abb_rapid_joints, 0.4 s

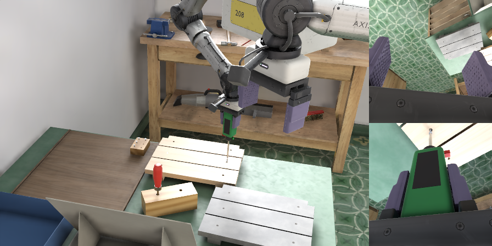R joints -26 53 -77 116 -18 -62 76, -77 -244 230, 0 0 -100, 25 -97 0, 42. L joints 108 71 -97 107 99 -98 37, 461 410 733, 0 0 -100, 0 -100 0, 94. Torso joints 752. Base. Camera 979 856 1088, -53 -69 -50, -80 60 2
T_ROB_R: MoveAbsJ [-25.9,53.3,-77.5,116.5,-17.8,-61.5,76.2], vmax, fine, tool0;
T_ROB_R: g_MoveTo 41.8;
T_ROB_L: MoveAbsJ [108.4,70.8,-96.9,107.4,98.9,-98.2,36.9], vmax, fine, tool0;
T_ROB_L: g_MoveTo 94.0;
Set_torso [751.8];
Set_base [0.0,0.0,0.0];

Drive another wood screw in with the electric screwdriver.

T_ROB_R: MoveAbsJ [-25.6,52.6,-77.3,114.8,-17.6,-60.6,76.2], vmax, fine, tool0;
T_ROB_R: g_MoveTo 31.9;
Set_base [-0.1,0.0,0.0];
